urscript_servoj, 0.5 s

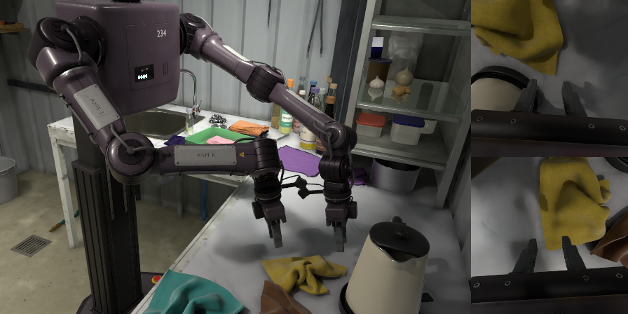R joints 48 7 -61 66 -71 -53 81, 530 25 81, 22 6 -97, 66 -74 11, 38. L joints 67 6 -74 29 -58 -22 -71, 681 110 81, 25 -6 -97, -15 98 -10, 38. Torso joints 822. Camera 836 -714 676, -47 78 -42, 85 53 5
servoj([0.8392, 0.1193, -1.0586, 1.1570, -1.2419, -0.9191, 1.4174]) # right
rq_move(168) # right
servoj([1.1650, 0.1103, -1.2894, 0.5006, -1.0162, -0.3855, -1.2363]) # left
rq_move(167) # left
set_torso([0.822])

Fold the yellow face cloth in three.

servoj([0.8486, 0.1172, -1.0465, 1.1693, -1.2792, -0.9238, 1.4458]) # right
servoj([1.1705, 0.1361, -1.2766, 0.5518, -1.0410, -0.4048, -1.2137]) # left
set_torso([0.780])
